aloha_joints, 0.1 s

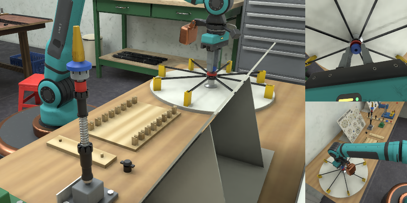R joints -24 12 98 0 70 -163, 701 287 77, 0 0 -100, 12 -99 0, 27. Camera 1350 -613 403, -67 63 -39, 68 73 2
[-0.421, 0.208, 1.703, 0.003, 1.230, -2.845, 0.25]

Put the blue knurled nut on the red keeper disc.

[-0.421, 0.208, 1.704, 0.003, 1.229, -2.359, 0.16]
